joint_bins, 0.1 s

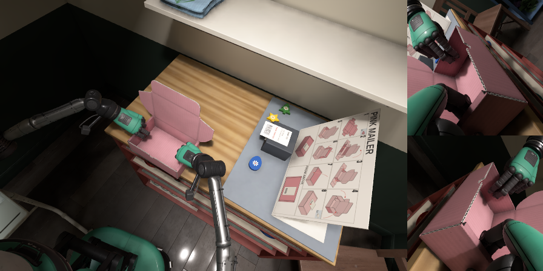R joints 51 64 -38 103 94 -61 -61, 545 -245 894, 35 -2 -94, 20 98 6, 4, tips 15 42 122, 22 60 123, 5 60 124, -10 43 56, -22 42 51. L joints 78 26 -66 79 91 -63 -64, 589 -15 894, 33 -10 -94, 20 98 -4, 4, tips 14 -43 122, 23 -61 124, 5 -62 123, -10 -43 56, -22 -41 51. Torso joints 207. Base. Camera 250 -365 1640, 49 12 -87, 33 -94 6

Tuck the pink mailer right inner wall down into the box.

136 117 126 112 128 120 118 1 128 128 128 128 128 128 128 128 128 128 128 128 128 128 128 130 124 129 119 127 128 126 1 128 128 128 128 128 128 128 128 128 128 128 128 128 128 128 128 128 128 128
